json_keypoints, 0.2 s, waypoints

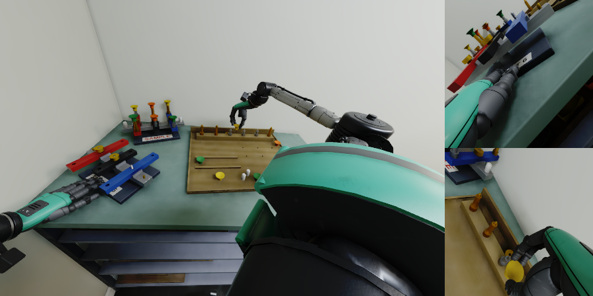R 404 -681 976, 0 1 -100, 96 -27 -1, 28, tips 15 25 125, 24 67 126, 7 68 126, -10 42 57, -21 41 52. L 566 -55 829, 14 -29 -95, -32 89 -32, 29, tips 55 -104 74, 27 -143 97, 5 -153 102, -18 -145 97, -39 -121 88. Base. Head -55 31. Camera 111 -74 1303, 41 -70 -58, -81 -57 11
{"right": {"points": [404.4, -682.3, 1096.4, 381.2, -674.1, 976.5, 427.3, -687.0, 976.2], "thumb": [14.9, 24.6, 124.7], "index": [23.8, 67.4, 125.8], "middle": [6.6, 67.6, 126.1], "ring": [-9.9, 41.8, 57.5], "little": [-21.3, 40.7, 52.4]}, "left": {"points": [549.5, -19.3, 942.8, 558.6, -32.8, 821.4, 574.1, -76.6, 837.4], "thumb": [55.3, -104.1, 74.0], "index": [26.8, -143.2, 96.9], "middle": [4.5, -153.4, 101.8], "ring": [-17.9, -145.1, 97.3], "little": [-39.3, -120.8, 88.1]}, "base": [0.0, 0.0, 0.000], "head": [-0.961, 0.550]}

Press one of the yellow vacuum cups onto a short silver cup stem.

{"right": {"points": [436.2, -688.5, 1098.4, 421.1, -681.7, 978.3, 452.3, -693.8, 978.4], "thumb": [15.7, 35.1, 122.8], "index": [22.9, 61.9, 124.6], "middle": [6.5, 62.4, 124.6], "ring": [-9.5, 40.5, 58.1], "little": [-20.9, 40.7, 52.4]}, "left": {"points": [550.7, -20.4, 941.2, 559.3, -33.2, 819.8, 574.3, -75.7, 834.7], "thumb": [55.4, -104.0, 74.0], "index": [26.6, -142.1, 98.8], "middle": [5.2, -149.3, 106.5], "ring": [-17.8, -144.3, 98.2], "little": [-40.3, -122.9, 84.9]}, "base": [0.0, -0.1, 0.000]}
